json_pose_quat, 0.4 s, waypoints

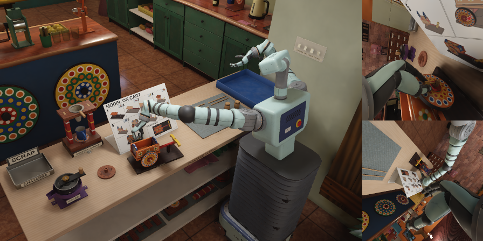R 451 -49 1221, 88 31 -36, -41 88 -26, 72, tips 12 -3 104, 18 81 105, 4 81 106. L 488 627 905, -42 5 -90, -15 -99 2, 1, tips 14 -30 105, 14 -49 105, 6 -37 56. Base. Camera -688 1359 2088, 60 -53 -60, -64 -77 4
{"right": {"position": [0.451, -0.049, 1.221], "rotation": [0.565, -0.248, 0.786, 0.016], "gripper": 0.072, "thumb": [0.012, -0.003, 0.104], "index": [0.018, 0.081, 0.105], "middle": [0.004, 0.081, 0.106]}, "left": {"position": [0.488, 0.627, 0.905], "rotation": [0.008, -0.973, 0.074, 0.218], "gripper": 0.001, "thumb": [0.014, -0.030, 0.105], "index": [0.014, -0.049, 0.105], "middle": [0.006, -0.037, 0.056]}, "base": [0.000, 0.000, 0.000]}

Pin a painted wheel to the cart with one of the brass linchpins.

{"right": {"position": [0.450, -0.048, 1.221]}, "left": {"position": [0.487, 0.627, 0.897], "rotation": [0.007, -0.973, 0.074, 0.218], "gripper": 0.000, "thumb": [0.014, -0.036, 0.103], "index": [0.014, -0.043, 0.104], "middle": [0.005, -0.037, 0.057]}}
